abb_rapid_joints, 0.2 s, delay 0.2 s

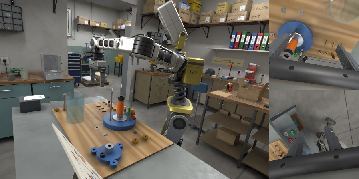R joints 107 70 -87 104 -79 107 -94, 400 -350 1151, 0 0 -100, -76 -65 0, 47. L joints 115 58 -111 91 -77 90 -100, 467 336 1099, -1 0 -100, 77 -64 0, 110. Torso joints 484. Base. Camera 109 1113 1301, 18 -95 -26, -97 -21 9
T_ROB_R: MoveAbsJ [106.6,70.0,-86.8,104.0,-79.5,106.6,-94.4], vmax, fine, tool0;
T_ROB_R: g_MoveTo 46.6;
T_ROB_L: MoveAbsJ [114.7,58.1,-111.2,90.9,-77.0,90.2,-99.7], vmax, fine, tool0;
T_ROB_L: g_MoveTo 110.0;
Set_torso [484.2];
Set_base [0.0,0.0,0.0];

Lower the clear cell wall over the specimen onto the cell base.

T_ROB_R: MoveAbsJ [106.7,69.9,-86.7,103.9,-79.4,106.7,-94.4], vmax, fine, tool0;
T_ROB_L: MoveAbsJ [106.7,43.0,-112.4,60.4,-74.2,86.9,-115.6], vmax, fine, tool0;
Set_torso [483.2];
